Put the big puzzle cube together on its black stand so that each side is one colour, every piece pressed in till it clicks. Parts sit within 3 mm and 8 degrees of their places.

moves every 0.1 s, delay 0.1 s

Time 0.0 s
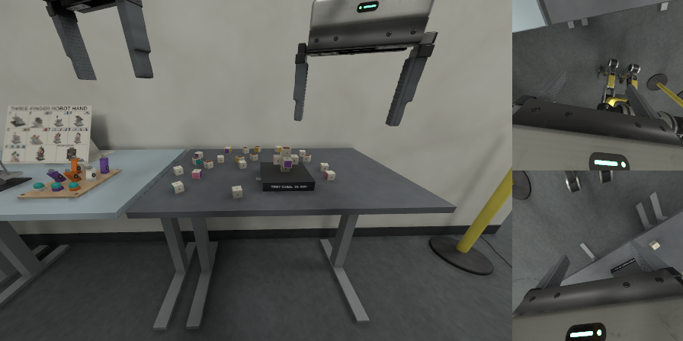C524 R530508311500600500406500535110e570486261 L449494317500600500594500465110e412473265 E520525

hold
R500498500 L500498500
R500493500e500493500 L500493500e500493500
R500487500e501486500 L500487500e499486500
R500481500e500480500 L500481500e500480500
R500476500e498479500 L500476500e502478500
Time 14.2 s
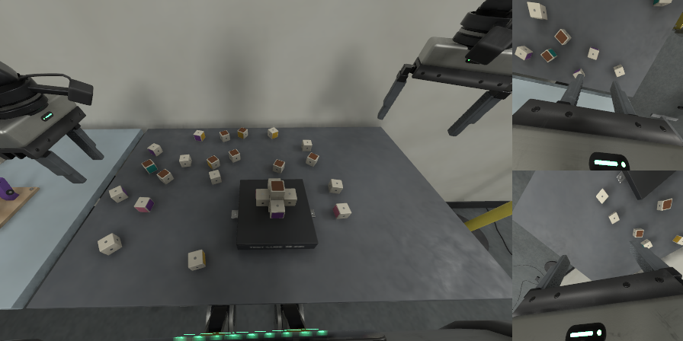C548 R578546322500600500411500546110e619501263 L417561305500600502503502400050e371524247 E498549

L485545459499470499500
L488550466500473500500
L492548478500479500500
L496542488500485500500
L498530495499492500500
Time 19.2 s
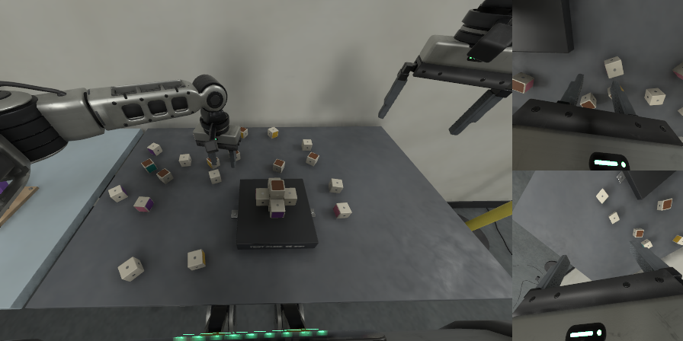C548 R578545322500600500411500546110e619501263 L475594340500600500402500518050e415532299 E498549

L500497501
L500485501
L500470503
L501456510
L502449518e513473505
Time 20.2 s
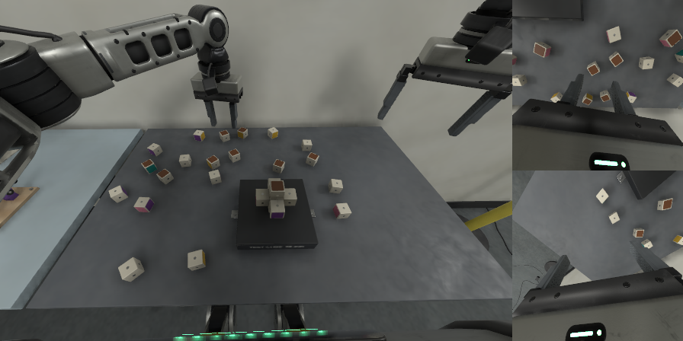C548 R578546322500600500411500546110e619501263 L477568355500600500402500519050e427520302 E498549

hold
hold
L500500500
R498500501500499500500 L500499500
R488502507500496500500 L496491498500498500500
R477506513500492500460 L488482495500495500500
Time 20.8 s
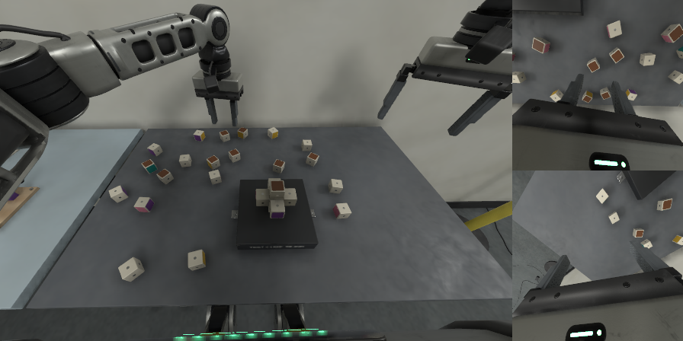C548 R578546322500600500411500545110e618501263 L477568357500600500402500519050e429520303 E498549

R472523515500489500460 L472480489500490500500
R473542515500488500460 L459484481500486500500
R479554512500490500480e490509521 L450488477500483500500e450494479
R485558508500491500500e492512518 L446492475499482500500e449496475
R491560505501492500500e495517516 L444496474499482500500e451500471
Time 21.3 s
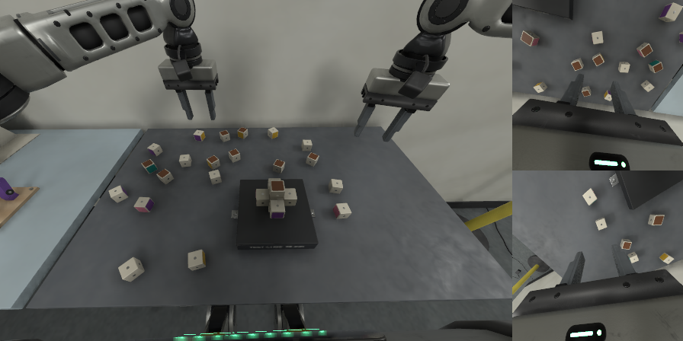C548 R565562329500600499404500529050e612502275 L460560350500600501400500498050e412516297 E498549

R494559503501494500500e496519514 L445498474499482500500e454503468
R497553501500495501500e497521512 L444500475499481500500e459504465
R498543501500496501500e499524508 L445500475499481500500e462504464
R500529501e500519505 L450500477499483500500e469504466
R500517500 L458500480500486500500
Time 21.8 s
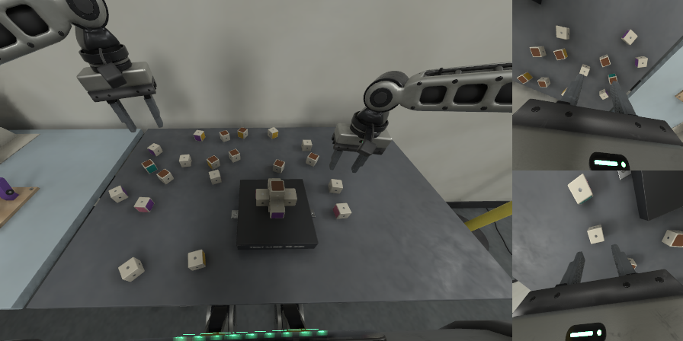C548 R561591331500600499402500517050e609512283 L430558336500600500407500464050e388517279 E498549

R500508500 L469500486500490500500
L479500491499494500500
L490500496499497501500
L497501498
hold
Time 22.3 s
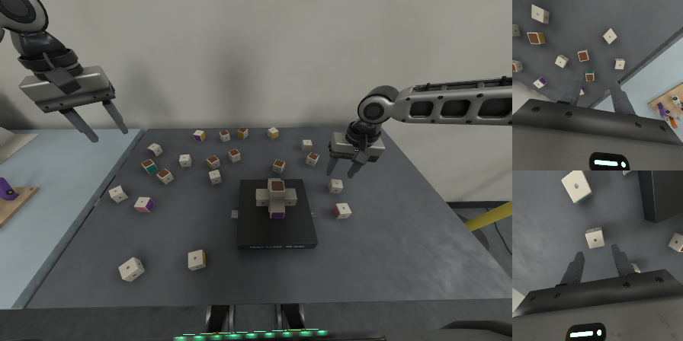C548 R561596331500600500401500517050e609515283 L415558329500600500414500449050e380519268 E498549

L500500500
R500502500
R500511499
R500520498
R500519499
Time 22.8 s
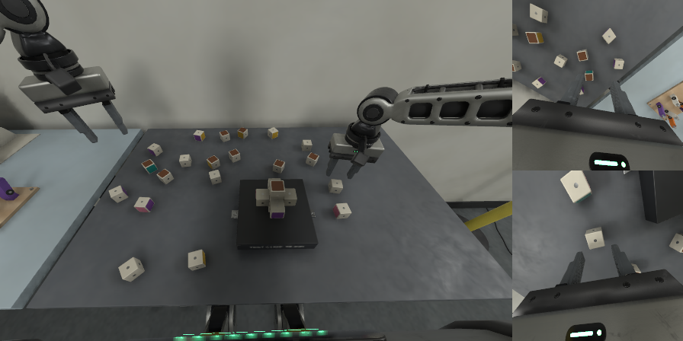C548 R561597331500600500401500517050e609516284 L415559329500600500414500449050e380519268 E498549

R500513500
R500507500
R500504500500500500470
hold
hold
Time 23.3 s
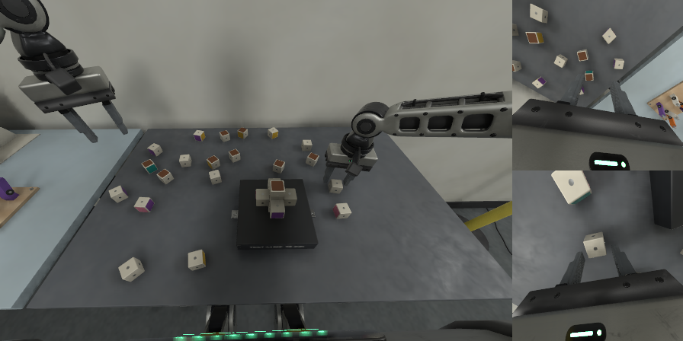C548 R561604331500600500401500517050e608519285 L415559329500600500414500449050e380519268 E498549

R500500500
hold
hold
hold
hold
R500498500500499500500
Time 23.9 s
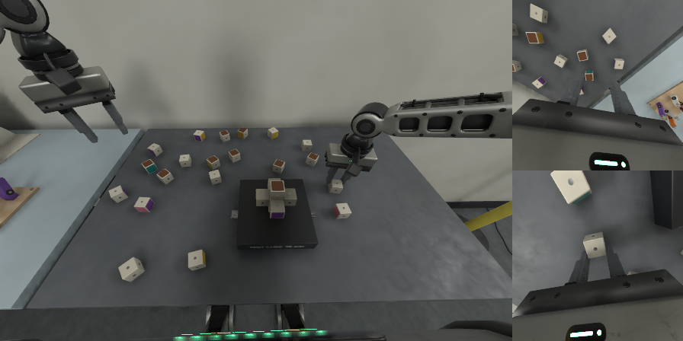C548 R561604331500600500401500517030e608519285 L415559329500600500414500449050e380519268 E498549

R499485499500494500500
R497471497501486500500
R490460491500472500500e503483493
R483457484500459499500e501480494
R478462479500452499500e499483496
